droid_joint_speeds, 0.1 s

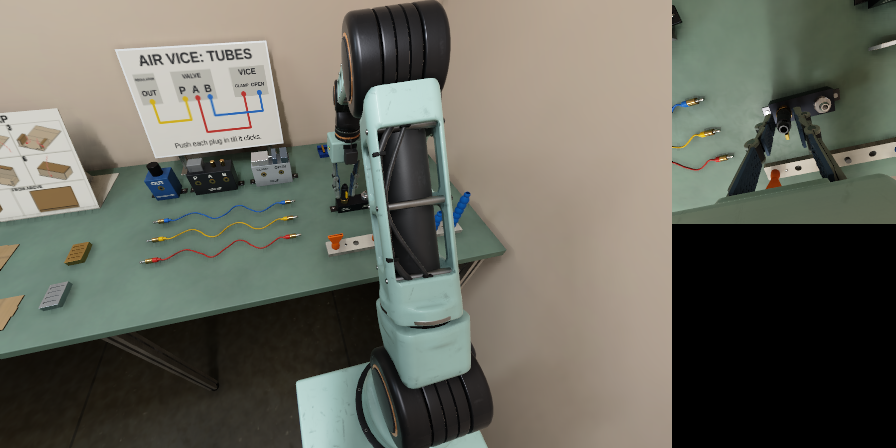R joints -1 36 -9 87 7 58 -10, 579 -46 77, 0 1 -100, 0 -100 -1, 34. Torso joints 324. Base. Camera -4 117 598, 65 -15 -75, -23 -97 0

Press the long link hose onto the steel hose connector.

[-0.01, -0.21, -0.02, -0.12, -0.04, 0.33, 0.03, 0.76, 0.001, 0.000, 0.000, 0.00]
